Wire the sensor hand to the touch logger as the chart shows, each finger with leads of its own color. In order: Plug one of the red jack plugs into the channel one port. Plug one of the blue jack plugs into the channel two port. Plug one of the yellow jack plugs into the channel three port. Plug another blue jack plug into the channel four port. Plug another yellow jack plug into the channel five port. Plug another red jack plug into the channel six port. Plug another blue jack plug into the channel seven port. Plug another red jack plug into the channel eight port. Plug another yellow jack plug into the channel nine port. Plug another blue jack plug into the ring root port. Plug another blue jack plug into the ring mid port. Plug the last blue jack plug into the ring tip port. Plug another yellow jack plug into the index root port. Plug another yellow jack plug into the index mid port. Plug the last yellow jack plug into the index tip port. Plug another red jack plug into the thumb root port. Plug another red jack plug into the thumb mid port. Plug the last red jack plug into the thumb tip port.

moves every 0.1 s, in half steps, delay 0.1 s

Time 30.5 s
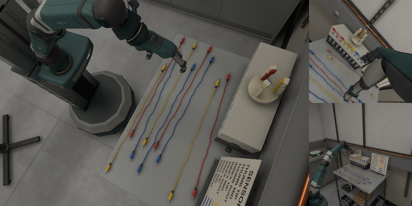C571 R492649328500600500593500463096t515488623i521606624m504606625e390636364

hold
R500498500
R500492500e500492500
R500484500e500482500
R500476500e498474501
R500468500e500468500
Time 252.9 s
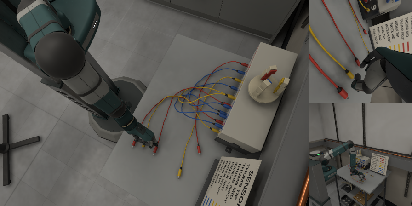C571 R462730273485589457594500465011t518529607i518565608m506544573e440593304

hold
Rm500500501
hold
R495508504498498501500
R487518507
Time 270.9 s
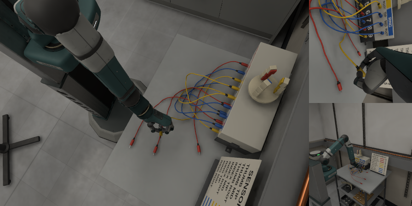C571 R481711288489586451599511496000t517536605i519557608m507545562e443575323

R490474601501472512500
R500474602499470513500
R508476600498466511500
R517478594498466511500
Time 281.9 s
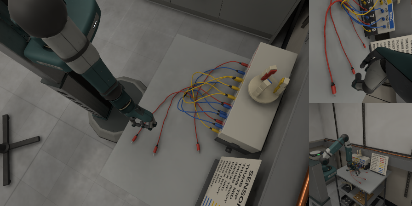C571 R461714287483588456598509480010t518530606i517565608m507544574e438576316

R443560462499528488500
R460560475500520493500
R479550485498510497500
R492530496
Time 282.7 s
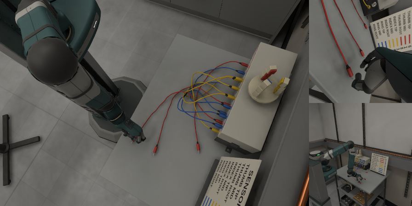C571 R449730279482589458592500460010t518530606i517565608m507544574e436593301

hold
R501512504
R500530510498496501500
R501538509
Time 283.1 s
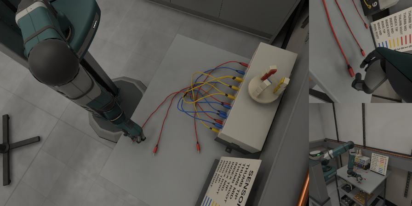C571 R449733280482589458592500461010t518530606i517565608m507544574e438597301

R501534504
R500524503
R500516500
R500510500
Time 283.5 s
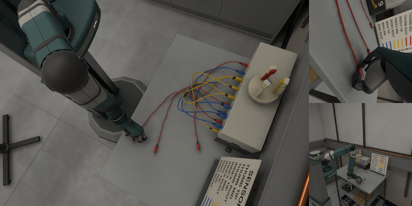C571 R449738280482589457592500461009t518530606i518564607m507544574e439603299

hold
Rt500504501i500496501
hold
hold
Rt500502500i500496501
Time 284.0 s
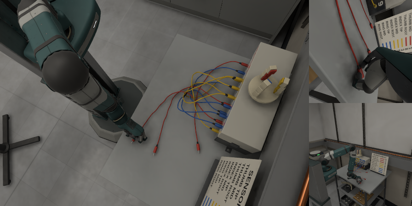C571 R450738280483589457592499461005t517533606i518562607m507544574e439603299

R498508501t501502500
Rt501498500i501496501
Rt501501499i500498499
Rt502510495i502491495m500500497
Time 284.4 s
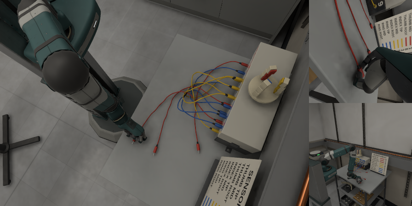C571 R450738280483589457592499461003t517533606i518559607m507544574e439603299

Rt503518491i503486492
Rt503518490i503484491m500500497
Rt503519490i503483491m500500497
Rt503519489m500500497
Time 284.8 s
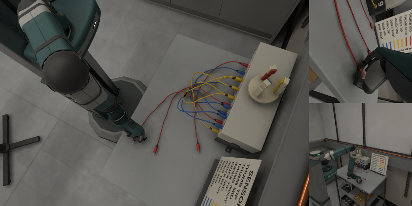C571 R450738280483589457592499461001t517535605i519558606m507544571e439603299

Ri503483490m500500497
Rm500500497
hold
R496498501m500500497
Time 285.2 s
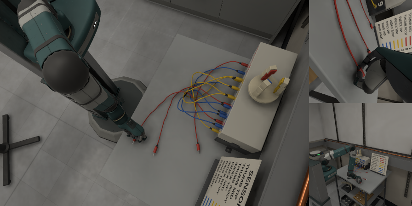C571 R450738280483589457592499461001t517535606i519558606m507544567e439603299

R497484502
R504458509500496503500t503518489i503484491m500500497
R515430524500490503500t502513492i502488493
R526418543501482504500t501509495i501491496m500501498
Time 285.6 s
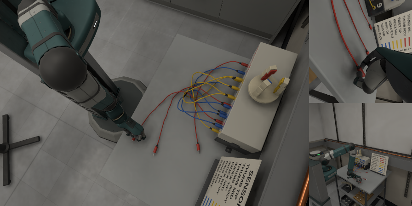C571 R450732282483589457593501463000t518536606i519558607m507544564e439594303

R535426559500476507500
R542440568500472507500t502511494i502490494
R547452575501468509500t502513493i503488493
R549460578500466510500t502515491i503486491
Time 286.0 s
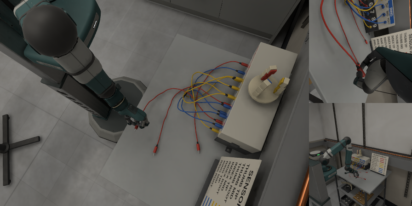C571 R458717295487588454598505481001t518536605i520558607m507545562e442578318

R549466578500464510500t502516490i500485490
R548472576500466510500t504517490i498484489
R548474574500466510500i502483488
R548474574499466508500
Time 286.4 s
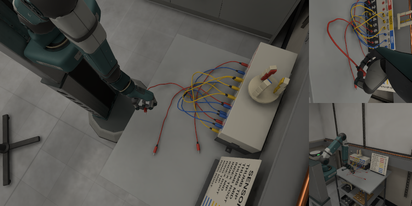C571 R467711309492587451599512504000t516536605i519558607m507545562e444571329

R550476575499466508500
R551478574498464511500
R552478571498464511500
R553480570497466510500
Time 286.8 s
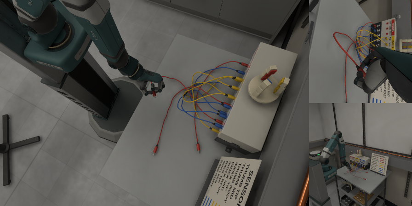C571 R478705325499585448592521532000t517536605i518558607m507545562e444564345

R557482568497466510500
R561482567495466511500
R565484566495466511500
R570486563495468511500
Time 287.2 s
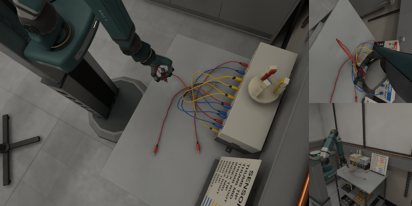C571 R490700339506584446579529554000t517536605i518558607m507545562e444561355

R577488558494468512500
R585490552493468515500
R593494543493470515500
R598498533492474513500
